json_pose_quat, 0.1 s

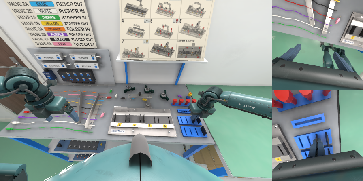R 422 -337 37, 0 0 -100, 0 -100 0, 3. L 314 326 187, 0 0 -100, 0 -100 0, 110. Base. Head 2 44. Camera 111 2 564, 72 2 -70, 3 -100 0
{"right": {"position": [0.422, -0.337, 0.037], "rotation": [0.000, -1.000, 0.000, -0.001], "gripper": 0.003}, "left": {"position": [0.314, 0.326, 0.187], "rotation": [0.001, 1.000, 0.000, -0.002], "gripper": 0.110}, "base": [0.000, 0.000, 0.000], "head": [0.030, 0.772]}

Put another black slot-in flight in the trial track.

{"right": {"position": [0.422, -0.335, 0.043], "gripper": 0.000}, "left": {"rotation": [0.001, 1.000, 0.000, -0.001]}}
